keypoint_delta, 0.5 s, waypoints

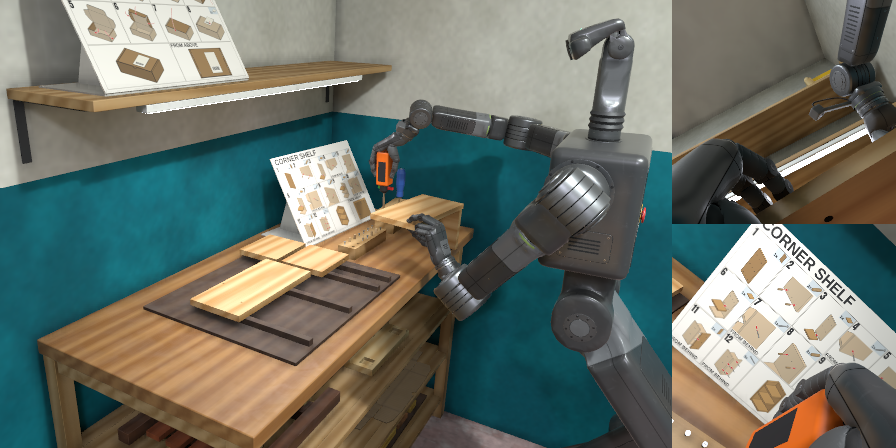R 167 459 1777, 1 100 0, -87 1 50, 36, tips 15 20 124, 21 71 126, 4 71 126, -13 68 121, -28 67 109. L 237 543 1533, -73 -14 66, -11 99 9, 10, tips 11 -35 122, 23 -61 124, 0 -60 125, -10 -43 56, -22 -42 51. Base. Camera 689, 1 34 94, 100 -3 0

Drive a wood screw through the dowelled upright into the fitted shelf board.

R500509500487500507513499492t500523494i499482496m500488496r500497499l500500500 L500500500501488499499508500t508476491i500503499m504519490r500500500l500500500 B500500501
